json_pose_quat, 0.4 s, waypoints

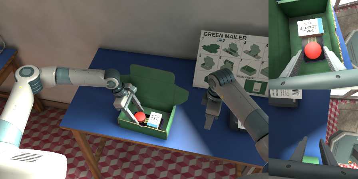R 600 -365 156, 0 0 -100, -100 2 0, 40. L 621 -42 37, 0 -42 -91, -100 1 0, 67. Base. Camera -37 -312 1080, 59 25 -76, 32 -94 -6
{"right": {"position": [0.600, -0.365, 0.156], "rotation": [0.001, -0.701, 0.714, 0.003], "gripper": 0.040}, "left": {"position": [0.621, -0.042, 0.037], "rotation": [0.153, 0.685, -0.695, 0.153], "gripper": 0.067}, "base": [0.000, 0.000, 0.000]}

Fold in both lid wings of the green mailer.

{"right": {"position": [0.600, -0.363, 0.157]}, "left": {"position": [0.620, -0.036, 0.117], "rotation": [0.148, 0.685, -0.698, 0.146]}}
